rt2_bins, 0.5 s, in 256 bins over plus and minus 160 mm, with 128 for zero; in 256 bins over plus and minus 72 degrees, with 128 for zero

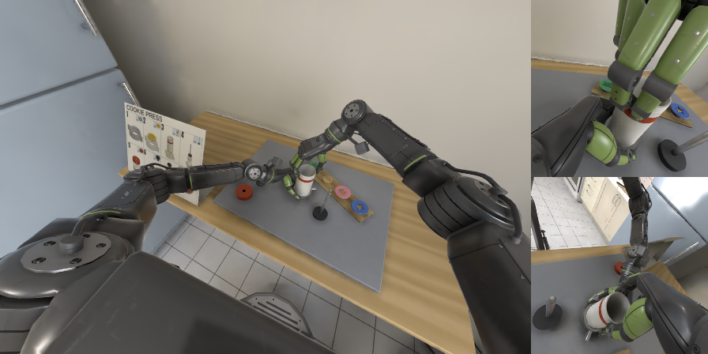R 527 61 143, -1 0 -100, -44 90 0, 54, tips 14 12 125, 24 80 126, 7 81 126, -10 40 66, -21 40 59. L 528 63 37, -13 -77 -62, -99 11 6, 67, tips 17 -5 124, 24 -85 125, 7 -91 125, -10 -42 56, -22 -42 51. Base. Camera 96 33 590, 60 25 -76, 39 -92 0

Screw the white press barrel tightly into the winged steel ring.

0 129 127 127 128 128 53 154 130 137 127 127 125 127 128 126 127 128 128 126 128 128 126 128 128 128 128 128 128 116 128 128 128 128 128 128 128 128 128 128 128 128 128 128 128 128 128 128
